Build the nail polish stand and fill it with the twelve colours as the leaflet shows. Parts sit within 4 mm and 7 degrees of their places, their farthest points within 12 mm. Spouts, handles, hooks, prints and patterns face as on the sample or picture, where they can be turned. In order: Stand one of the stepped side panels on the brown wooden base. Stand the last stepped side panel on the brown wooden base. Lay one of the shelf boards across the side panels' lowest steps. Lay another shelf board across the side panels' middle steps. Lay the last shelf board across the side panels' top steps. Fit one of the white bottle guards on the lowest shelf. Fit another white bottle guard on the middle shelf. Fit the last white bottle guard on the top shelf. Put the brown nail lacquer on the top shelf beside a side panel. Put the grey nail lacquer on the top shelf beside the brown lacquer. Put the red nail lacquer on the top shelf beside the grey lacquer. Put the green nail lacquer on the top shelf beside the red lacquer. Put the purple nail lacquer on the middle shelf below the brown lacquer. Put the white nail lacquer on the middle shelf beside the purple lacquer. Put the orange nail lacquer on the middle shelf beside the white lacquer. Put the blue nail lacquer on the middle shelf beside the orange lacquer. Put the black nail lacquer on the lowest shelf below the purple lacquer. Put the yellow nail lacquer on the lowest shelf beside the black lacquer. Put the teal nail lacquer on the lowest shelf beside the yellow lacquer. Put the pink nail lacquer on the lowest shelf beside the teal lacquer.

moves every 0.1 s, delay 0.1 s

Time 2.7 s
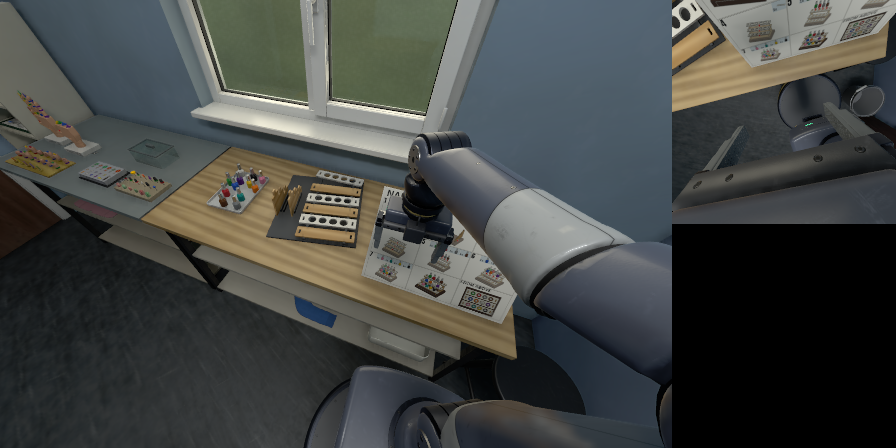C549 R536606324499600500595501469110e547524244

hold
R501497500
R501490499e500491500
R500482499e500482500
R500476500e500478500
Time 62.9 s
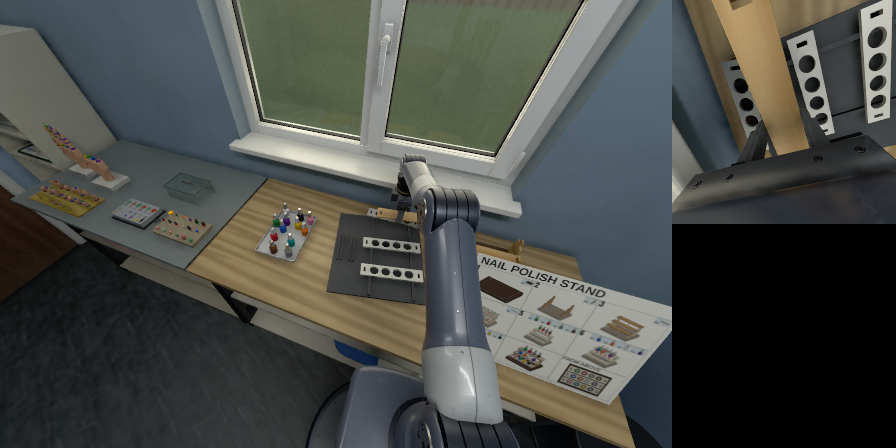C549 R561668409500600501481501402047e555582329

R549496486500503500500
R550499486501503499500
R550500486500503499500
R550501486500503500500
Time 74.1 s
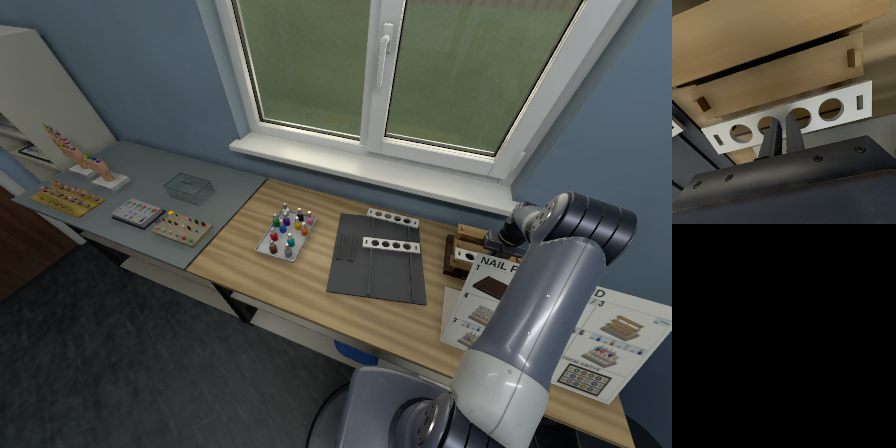C549 R632679365500600501594500466009e593569308

hold
hold
R500507499
R500515498
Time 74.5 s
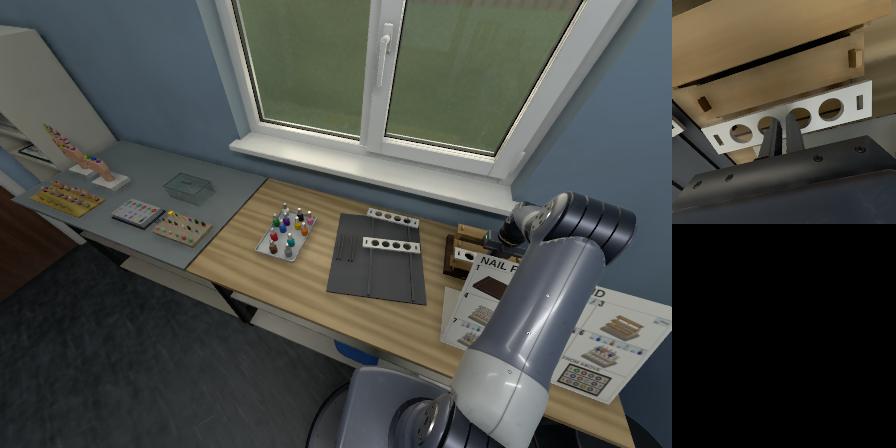C549 R631679365500600501594500466009e593569309

R500517498
R499515499
R499512500
R499511499
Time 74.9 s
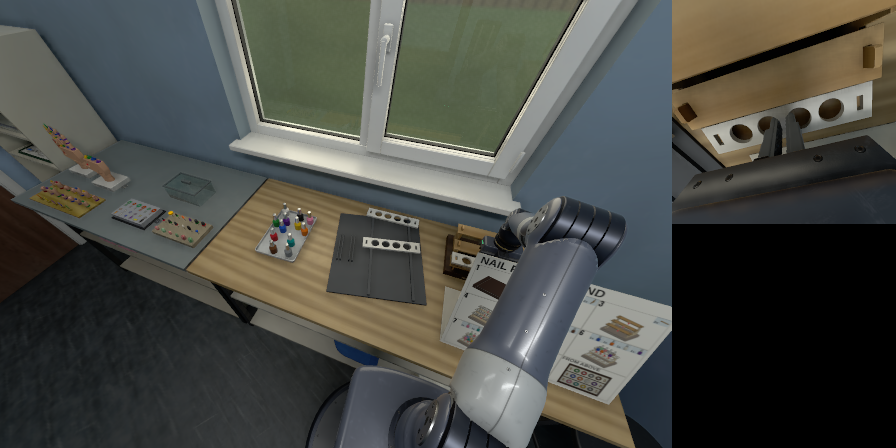C549 R631687365500600501594500466009e594574311

R500507499500500500500
hold
hold
R500500499500500500514
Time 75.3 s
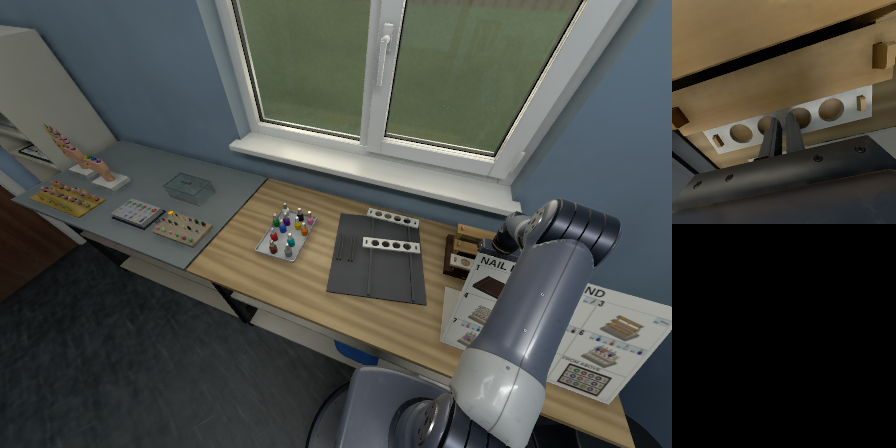C549 R631689365500600501594500466009e595575311

hold
hold
hold
R499498499
R498490500
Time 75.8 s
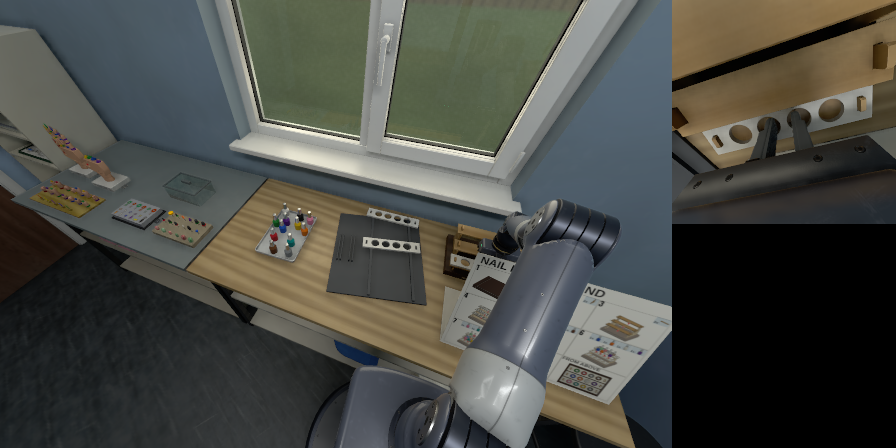C549 R632689365500600501594500466023e595575311

R495482502
R483480506500499500500
R468485511500497500500
R457491516500496500500
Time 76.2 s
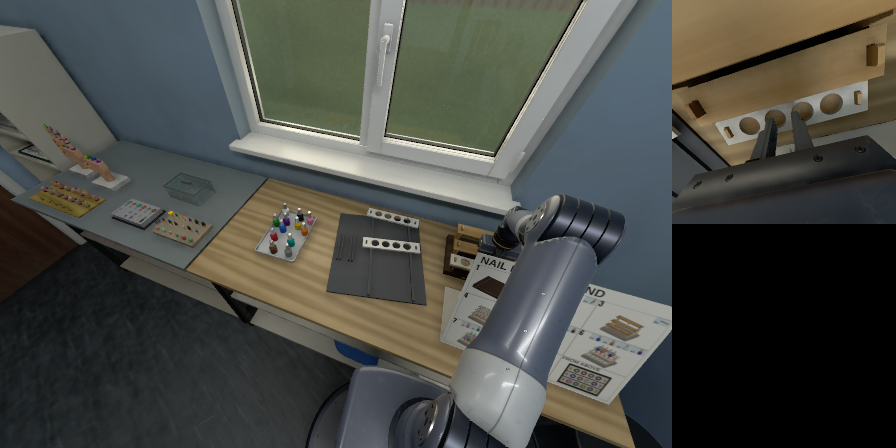C549 R626682367500600501594500467023e589570311

R452498519500496500506
R450502519500496500500
R450504519500496500500
R450505519500496500500
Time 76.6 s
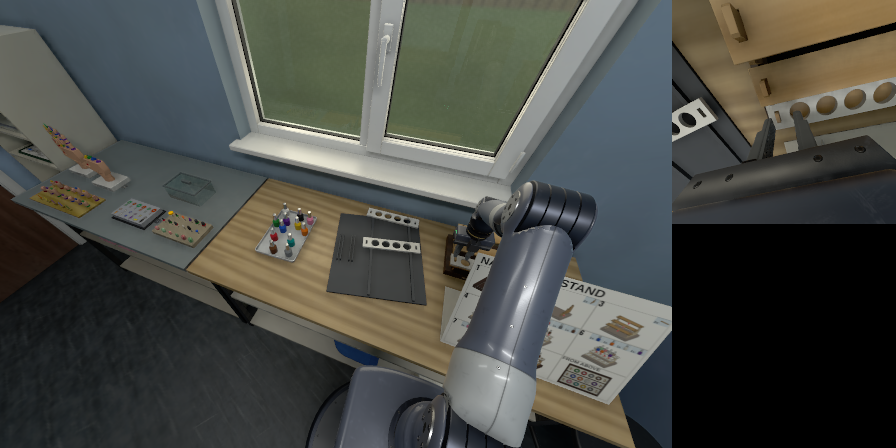C549 R608682374500600500596500472029e581568315

R450506518500496501500
R449505519500496501500
R450504519501496500500
R450505519501496500500
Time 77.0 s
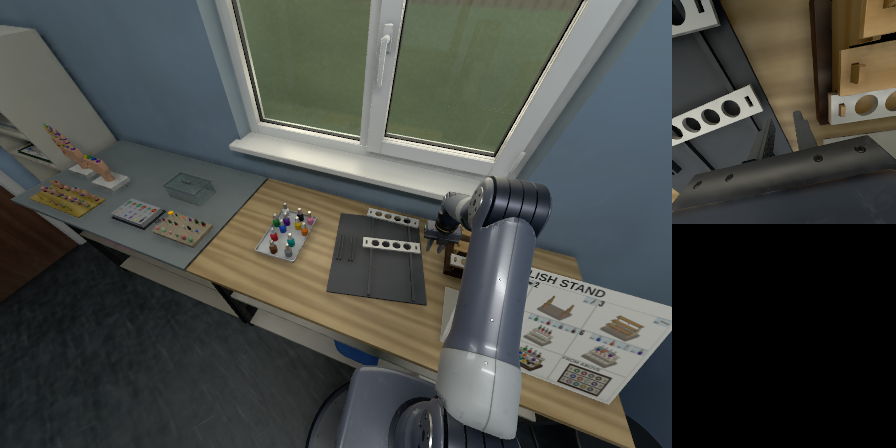C549 R586684382500600500598500478029e569570320

R451505519500496501500
R453505518500497501500
R456504517501497500500
R466503513501497500500
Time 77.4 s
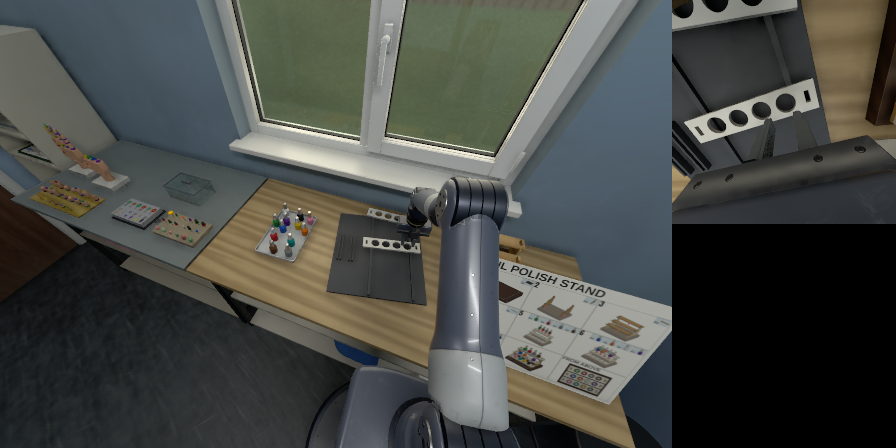C549 R565687390500600500599500483029e557574325

R478502508
R489501503500499501500
hold
hold
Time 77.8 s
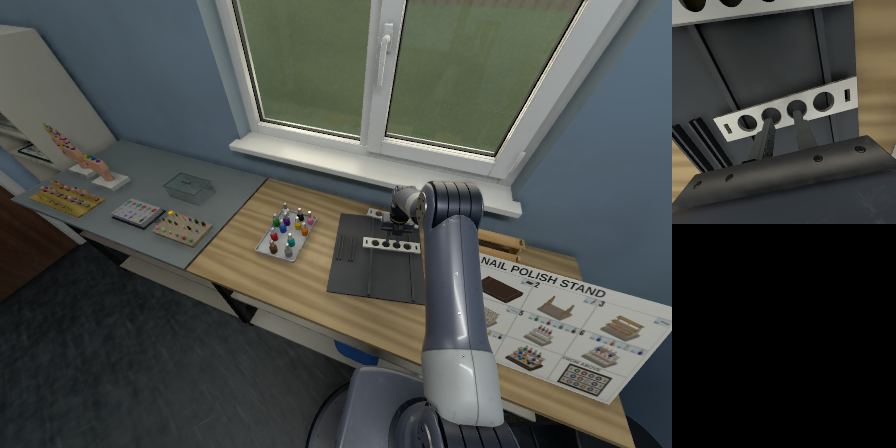C549 R554688394500600500599500486029e551577327

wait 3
R501499499
R502499499
hold
hold
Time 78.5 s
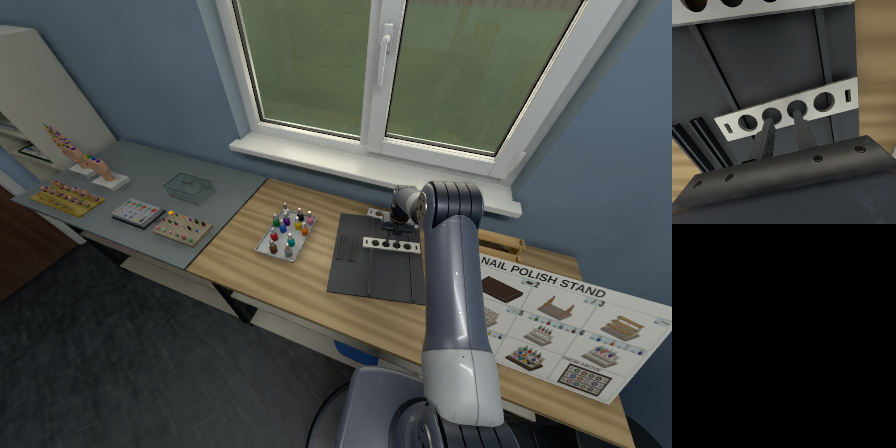C549 R554688394499600500599501486029e552577327

hold
R500508499
R500516499
R500517499
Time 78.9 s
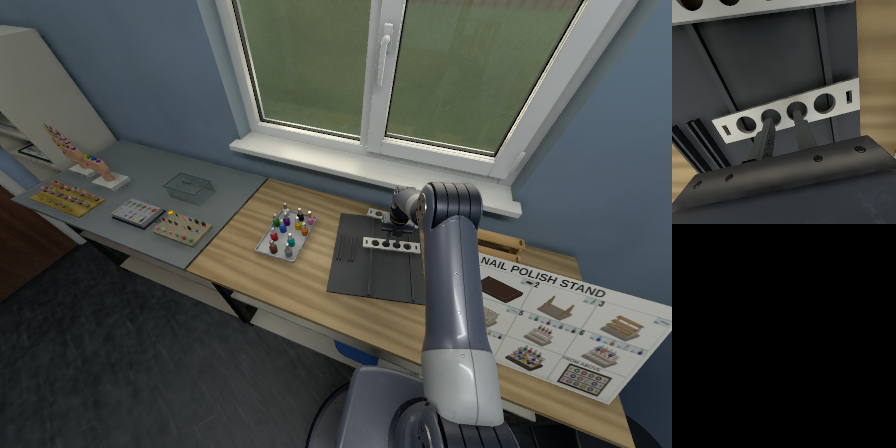C549 R554692394499600501599501486029e552579328

R500513499
R500507499
hold
hold
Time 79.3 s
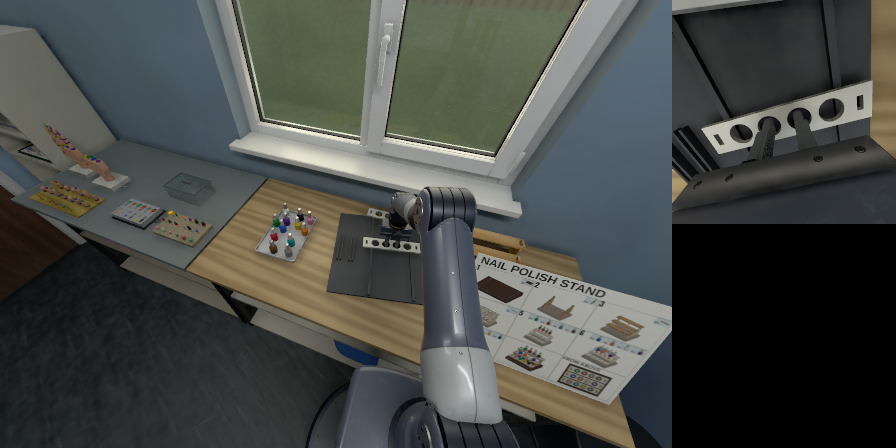C549 R554696394499600500599501486029e552582329

R501499499500500500471
hold
hold
hold
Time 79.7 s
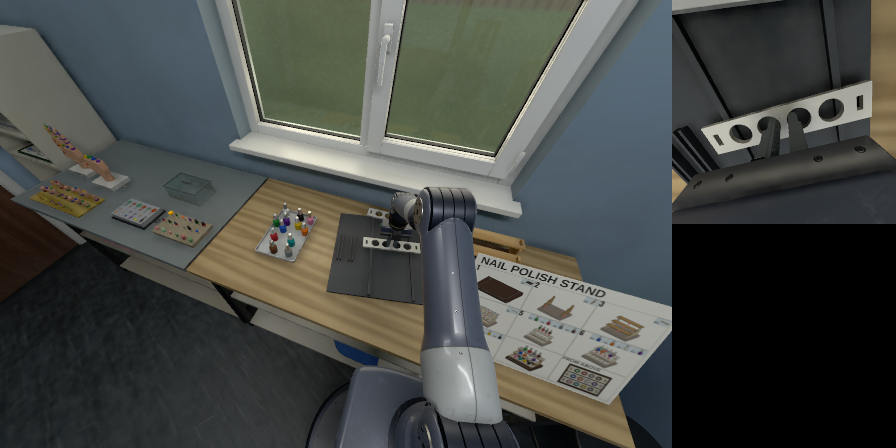C549 R554696394499600500599501487010e552582329

hold
hold
R500497499
R501489499
R503479498
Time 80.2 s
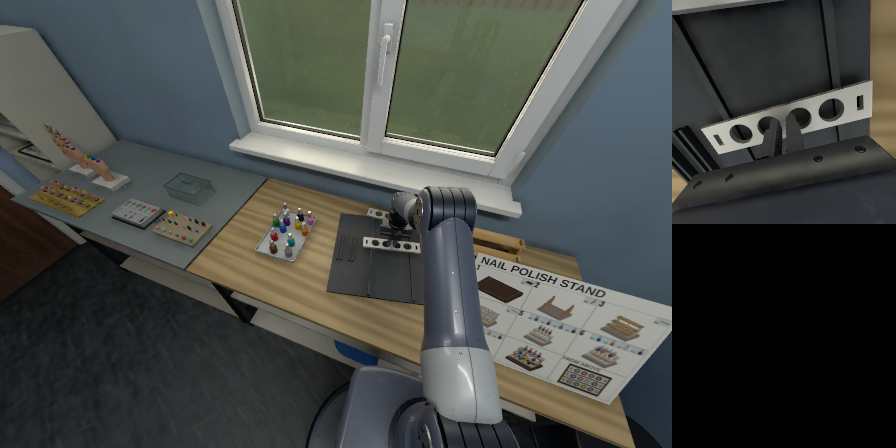C549 R554695394499600500599501486009e552582329

R512469496500501500500
R522463494500502500500
R533467492500502500500
R542475489500503500500
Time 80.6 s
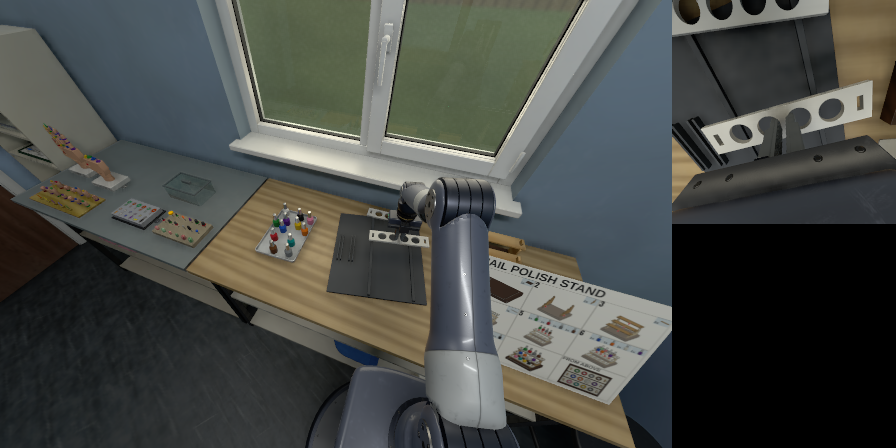C549 R560682393499600501599501485009e554574325

R547482488500504500500
R548487488500504500500
R549490488500503500500
R549491488500503499500
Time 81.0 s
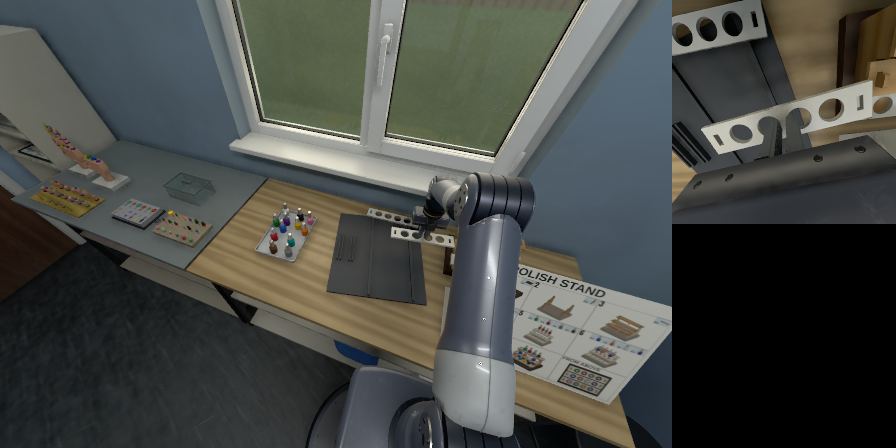C549 R581675389499600501598501480009e564568321

R550491488500504499500
R549491488500504500500
R549492488500504500500
R549492488500504500500
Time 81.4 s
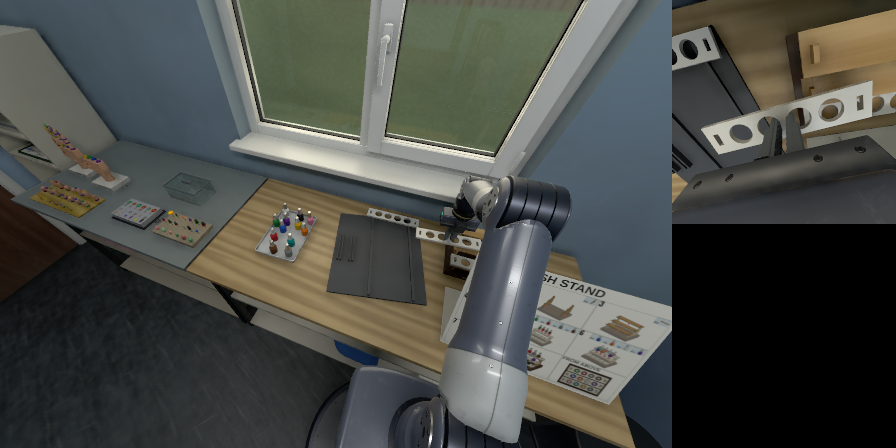C549 R605671384499600501596501473009e578568316

R550492488500504500500
R549493489500503499500
R546495489500503499500
R542498490500503500500
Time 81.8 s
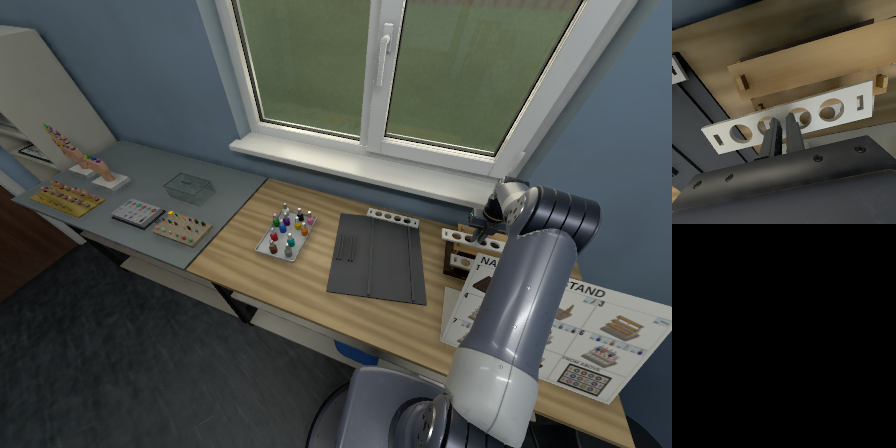C549 R626669379500600501595501469009e588572313

R532502492500503500500
R520505495
R508503497
hold
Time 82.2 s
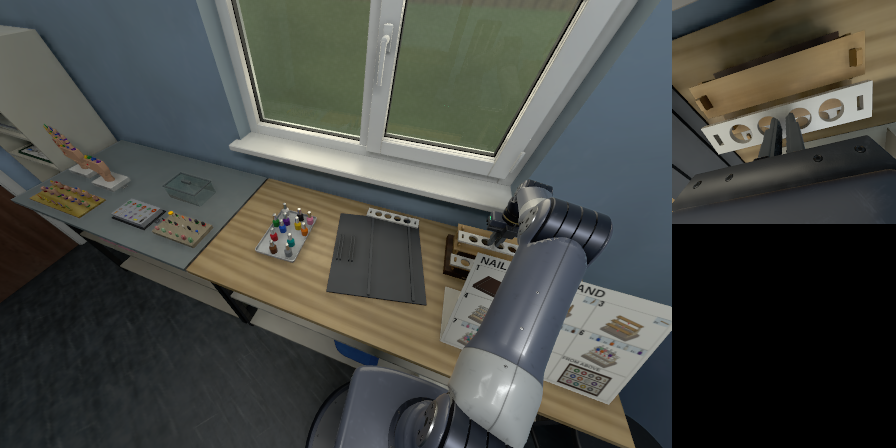C549 R636670377499600501594501466009e593576312

R500499499
hold
R499501499
R499507499
R500514500
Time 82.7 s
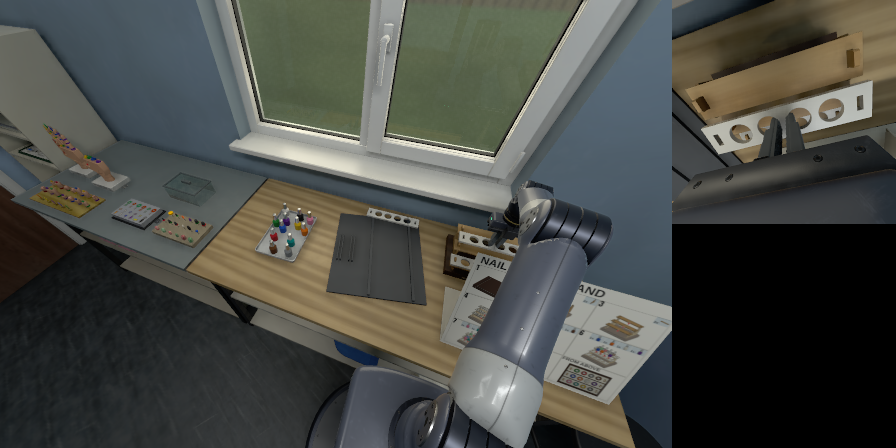C549 R636671377500600501594501466009e593577313

R500516500
R500515499
R499513499
R499511499
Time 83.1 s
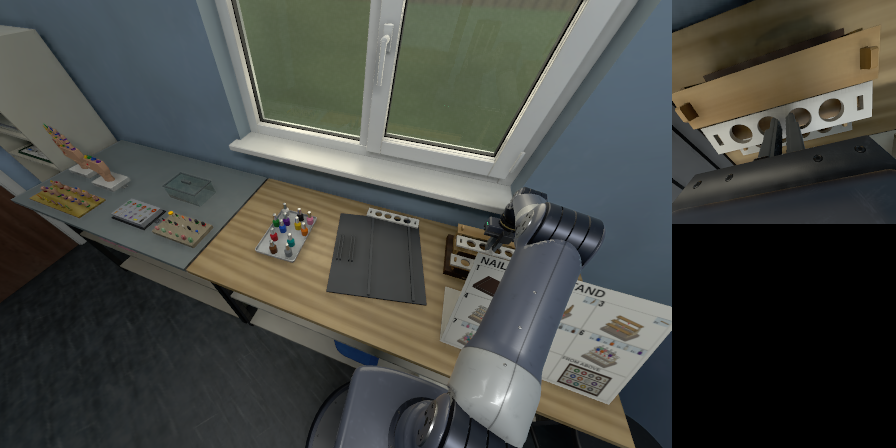C549 R636678377500600500594500466009e594581314

R500507499
hold
hold
hold
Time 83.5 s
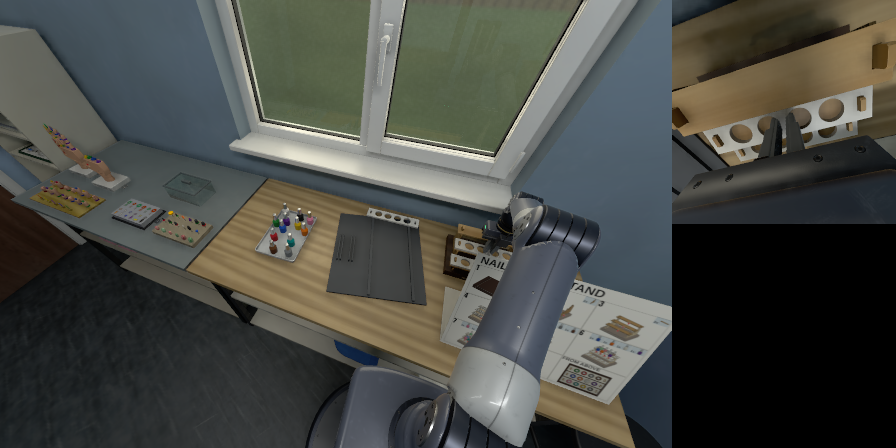C549 R636681377500600501594501466009e595582314

R499500499500500500514
hold
hold
hold
R500493500
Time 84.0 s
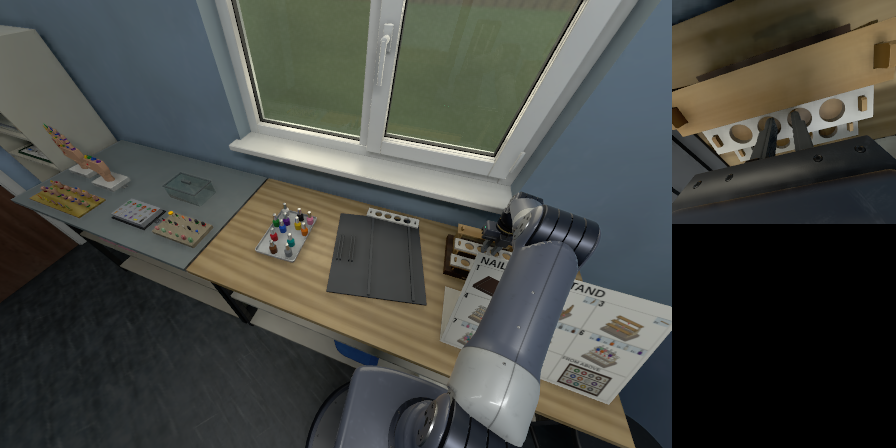C549 R636681377499600501594501466023e595582314

R499482500
R493474501501500500500
R482473504502500499500
R470481508504500498500
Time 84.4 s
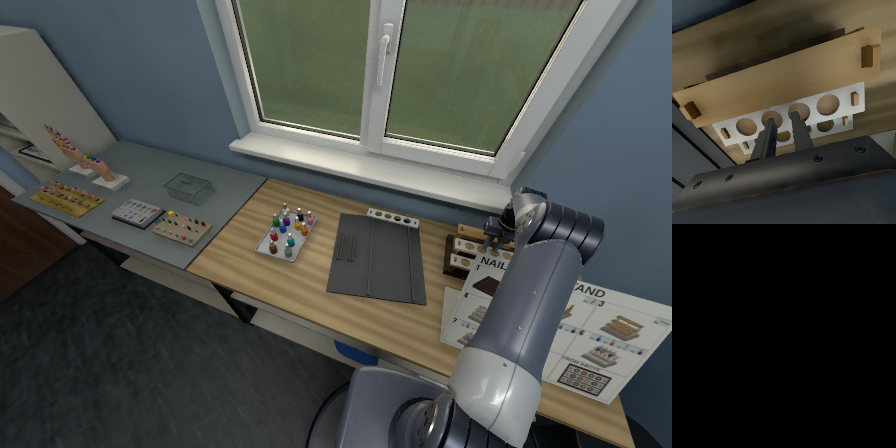C549 R635675377499600501594501466023e593578313

R457495512506500498500
R451506516507500498506
R449511520507499497500
R451512523507499497500
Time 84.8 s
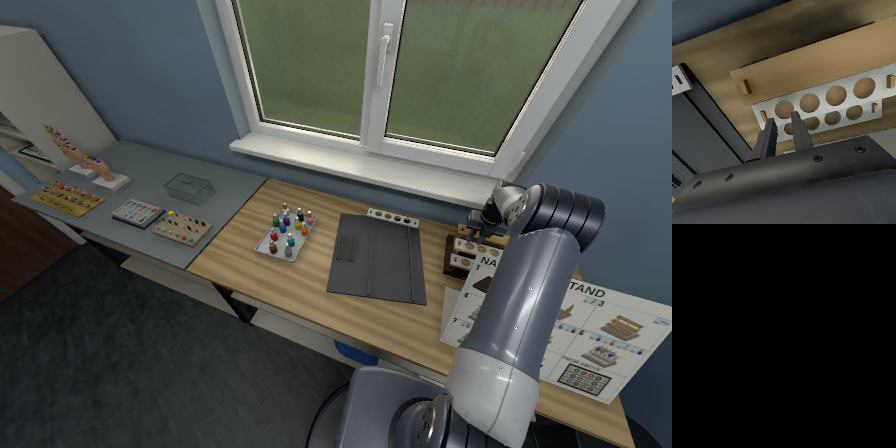C549 R618672383503600509594501466026e583568313

R452512526508500498500
R454511529508500498500
R455511531507499498500
R456511534507499497500
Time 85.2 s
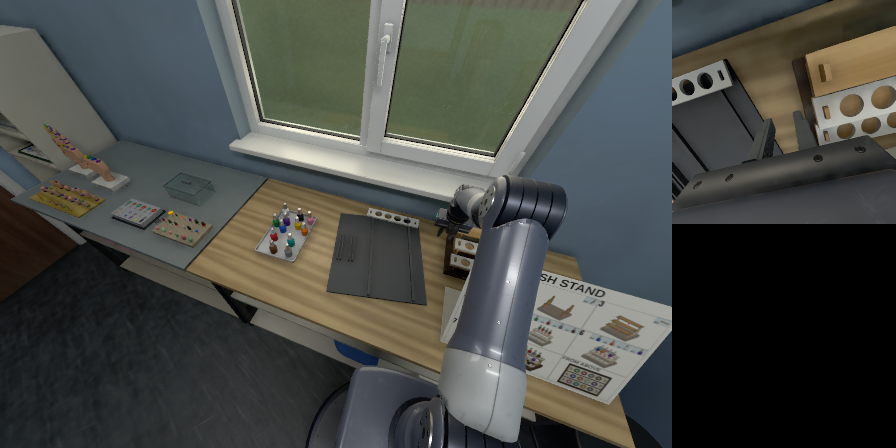C549 R597677394507598520594501466029e572568318

R459511535508500497500
R459510537508500498500
R461510538507500498500
R462510539507499498500
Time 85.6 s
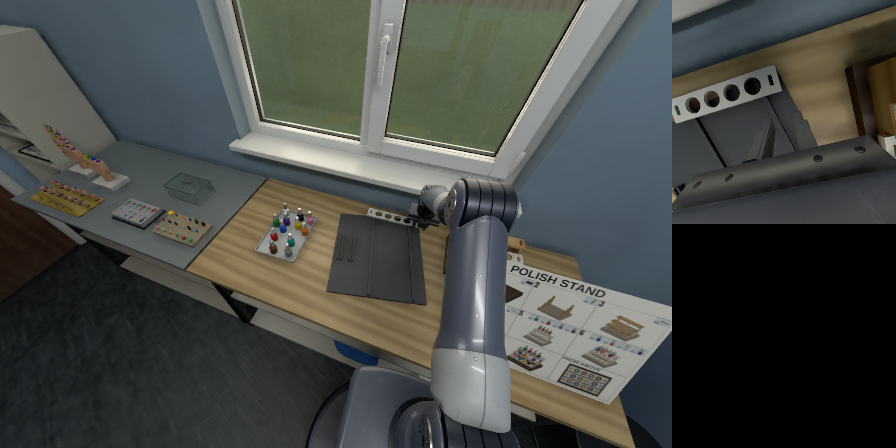C549 R579682409510595530594500467029e561575325

R465509538507499498500
R472507532506500498500
R480505523504500499500
R488502514
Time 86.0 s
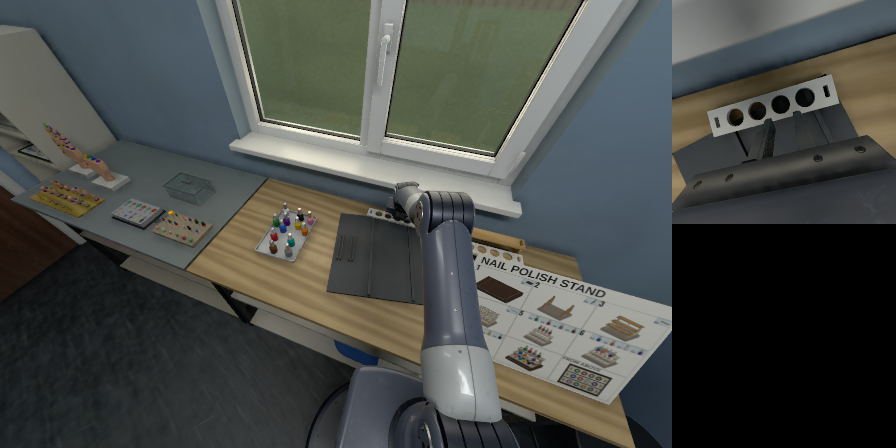C549 R563687425513591538595500467029e552587331

R495500506
R499499500501500500500
hold
hold
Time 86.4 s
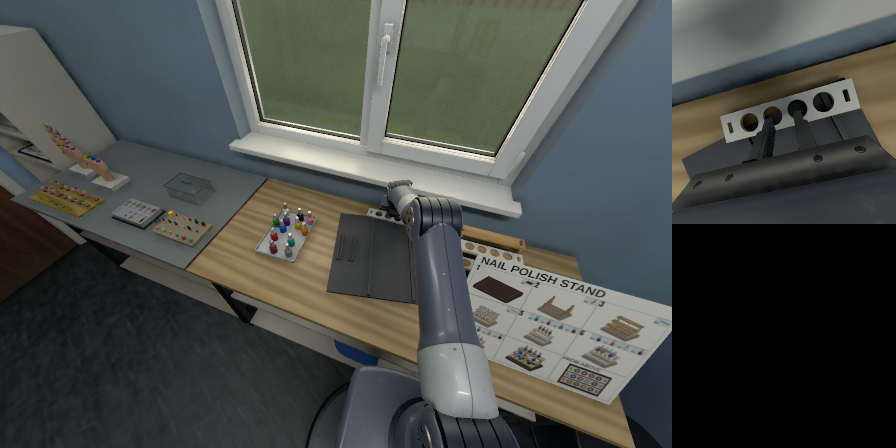C549 R560688429513591540595501468029e550591332

R503508503
R504516506
R504518506
R502513505
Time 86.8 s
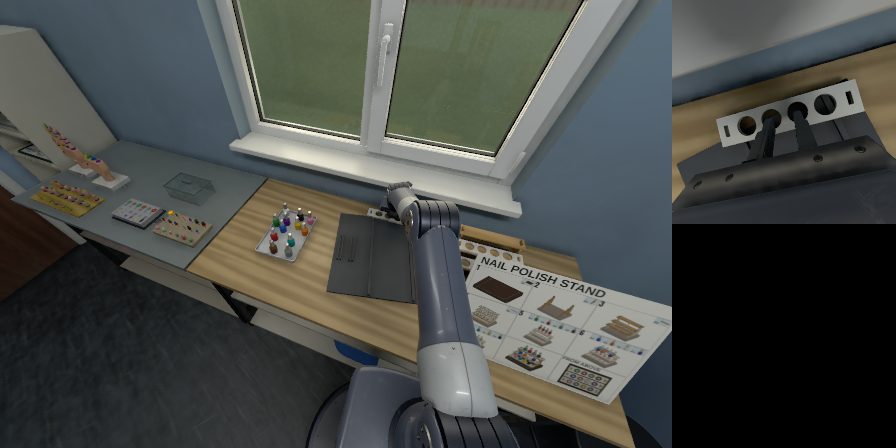C549 R560691431513591540595501468029e551595333

R501507503
hold
hold
R501498499500500500471
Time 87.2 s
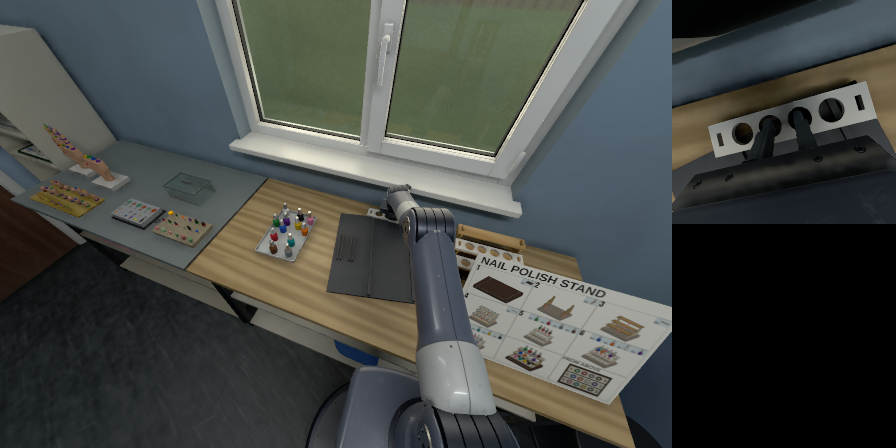C549 R561695432513591540595501468029e551600334

hold
hold
hold
hold
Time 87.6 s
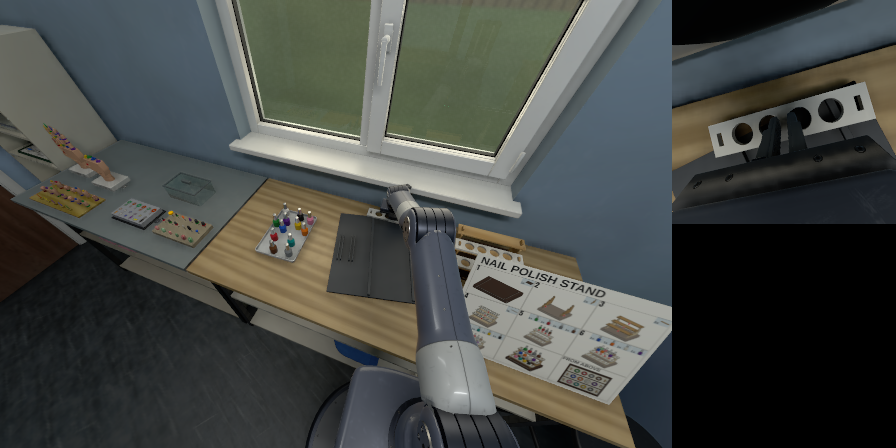C549 R561695432513591540595500468010e551600334

hold
R500498498
R501489498
R502477499
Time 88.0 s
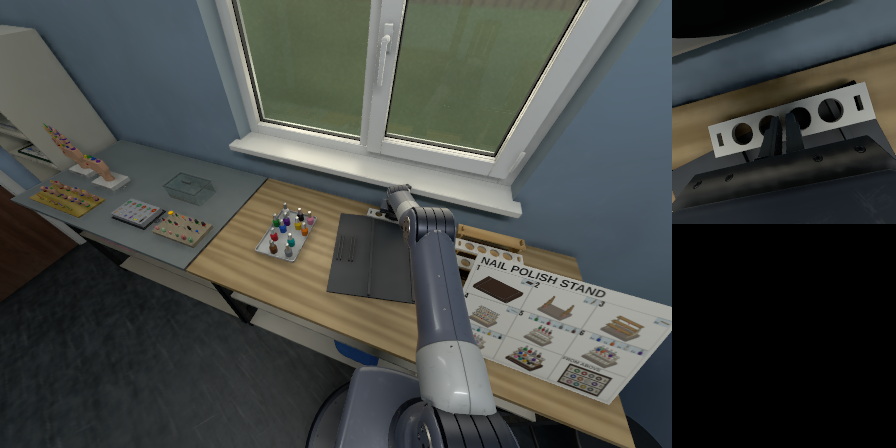C549 R561694432513591540595500468009e551599334

R505464497
R510457493
R519455488
R527460484
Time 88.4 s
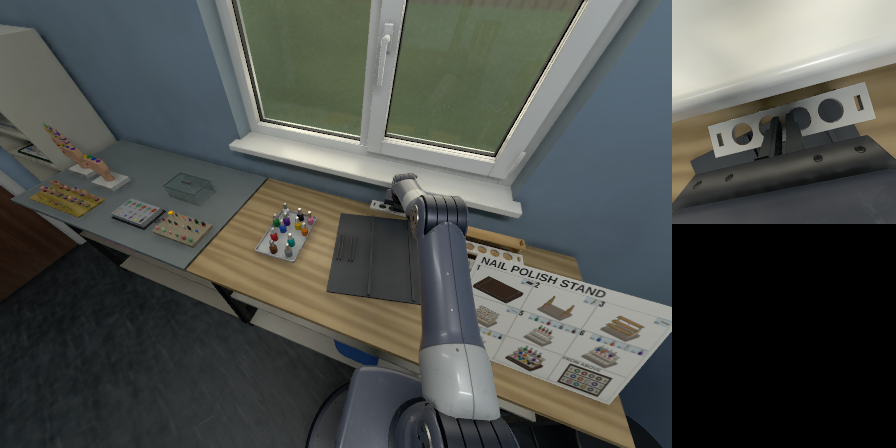C549 R564679431513590540595501468009e552589332

R535468480
R541477477
R544487475
R546492474500501500500
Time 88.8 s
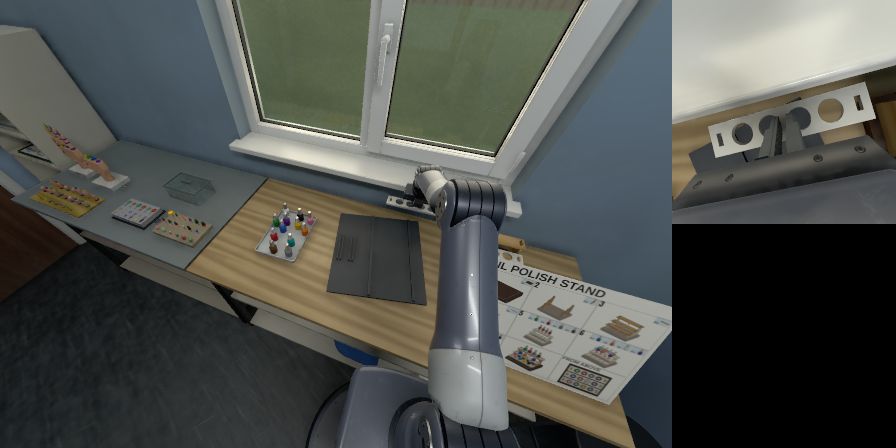C549 R582667421513591540595501468009e562572324

R546494474
R546494474
R546495474
R546495474
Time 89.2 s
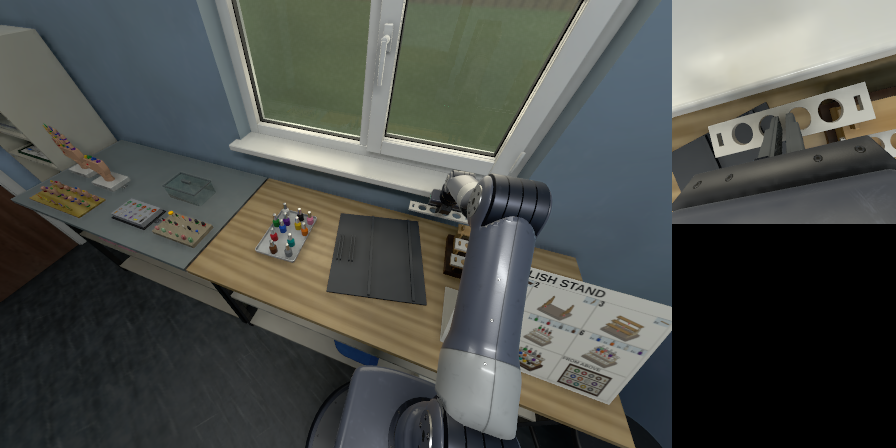C549 R602665410513590540594501467009e572567318

R546495474
R545495474500501500500
R545496475
R546496474
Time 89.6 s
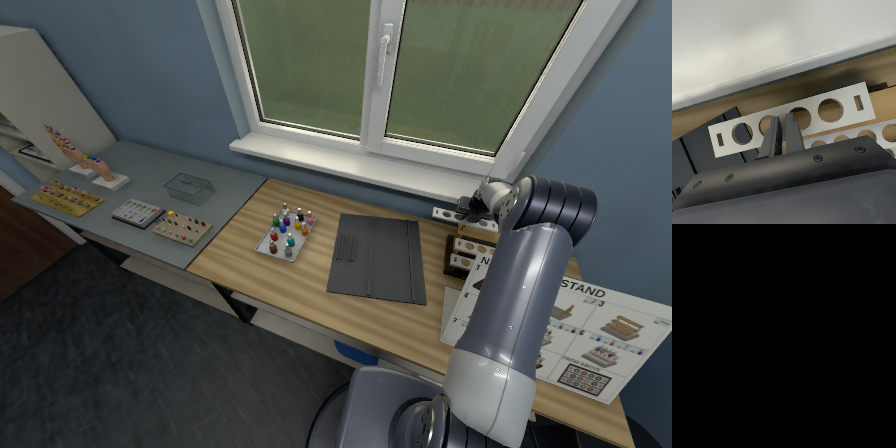C549 R620663401514590540594501466009e579565313

R543498476
R539500478500501499500
R529504483
R518506489
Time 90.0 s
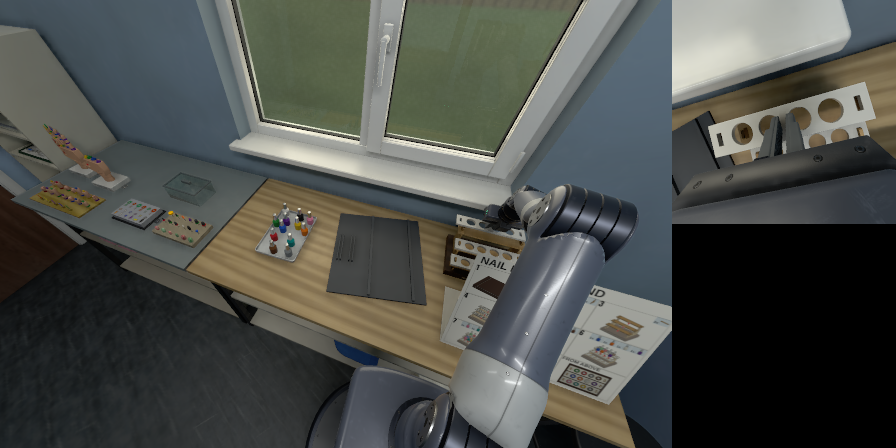C549 R638663392514590540594500466009e589565308

R508504495
hold
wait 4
R499499499
hold
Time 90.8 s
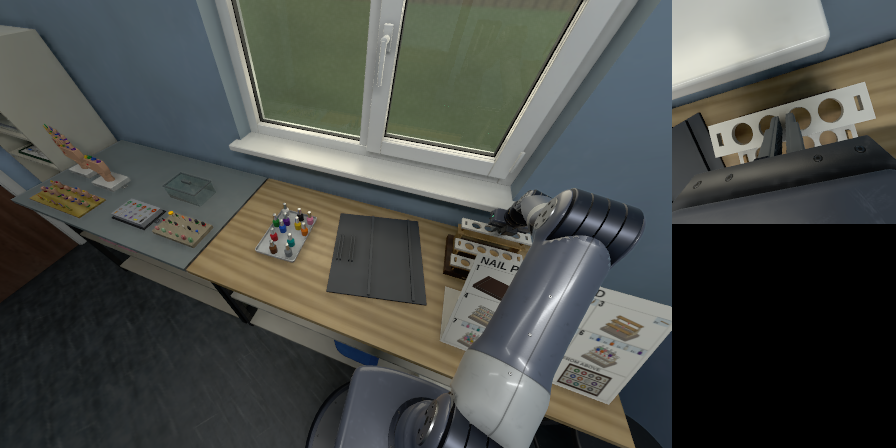C549 R641665390515590540594500465009e592567307

R499499499
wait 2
R500504499
R500509500
R500510500
R499508499
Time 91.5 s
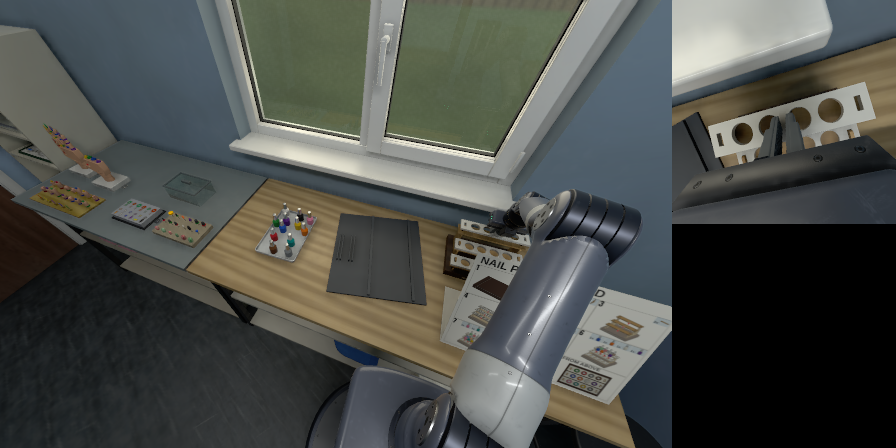C549 R641668390515590540594500465009e592568308

R498508499
R498508499
R499504499
hold
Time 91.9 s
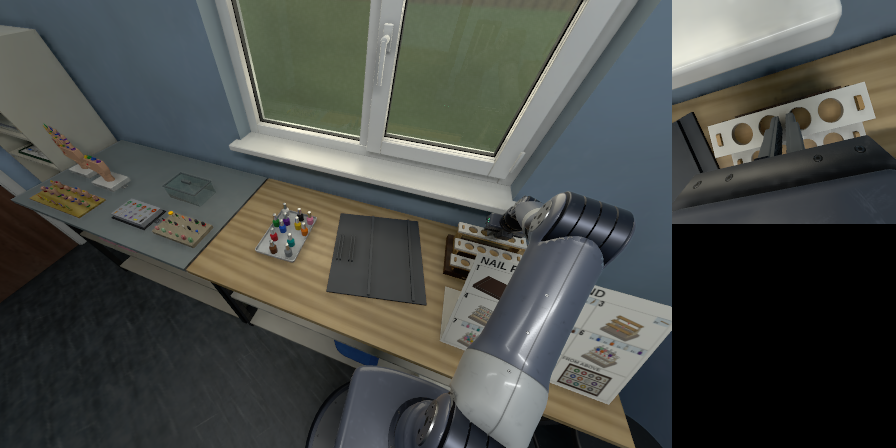C549 R641671390515590540594500465009e592570309

R500500499500500501500
hold
hold
hold
R499500499500500500514
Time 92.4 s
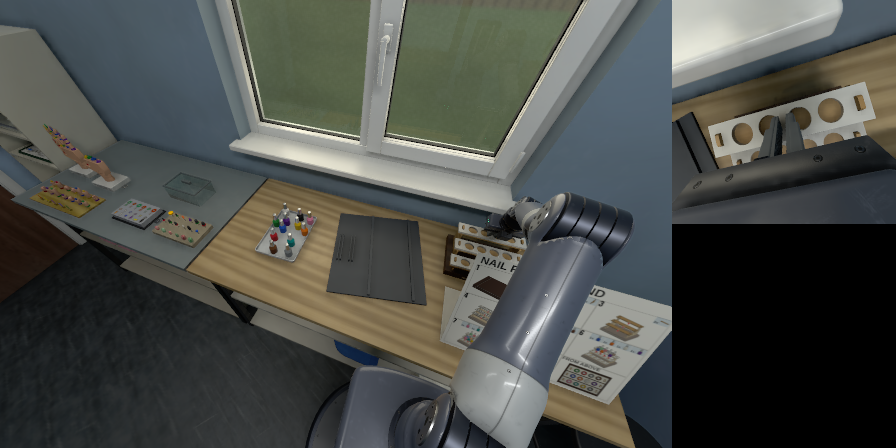C549 R641671390515590540594500466009e593570309

hold
hold
R500499500
R499494500
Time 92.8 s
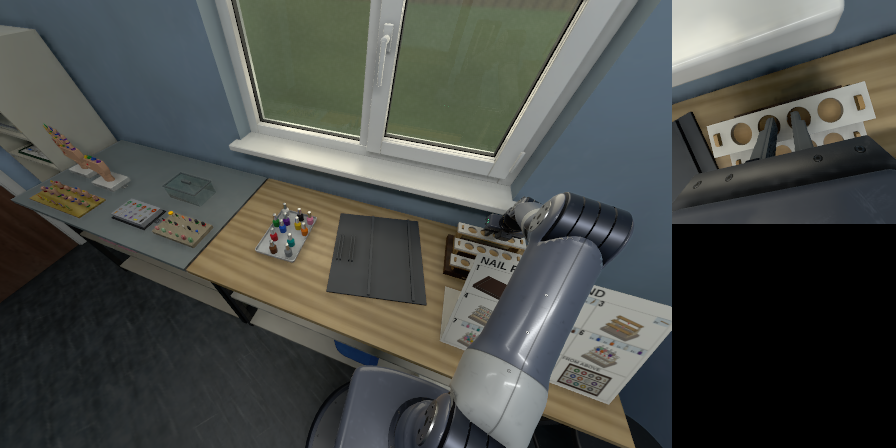C549 R641672390515590540594500466023e593570309

R497485499
R488479499500499500500
R473481499500498500500
R459487499500497501500
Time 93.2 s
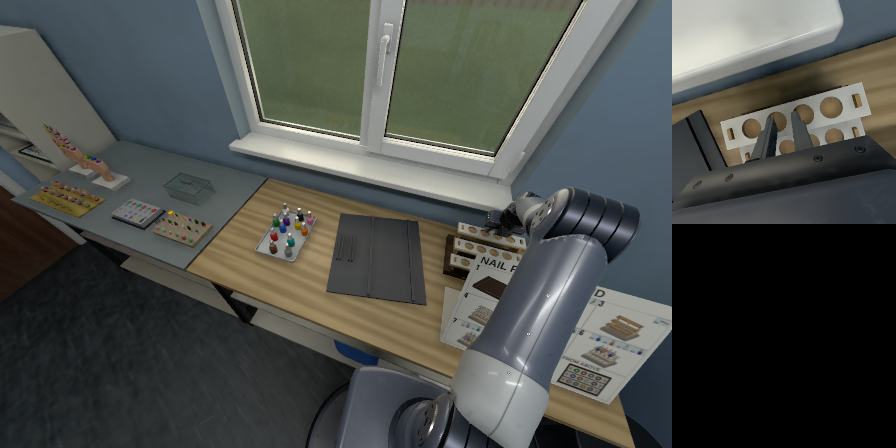C549 R635665390514590540594500467023e588564307

R451494498500497501500
R446499498499497500500
R445502499499496500500
R445503499499496500505
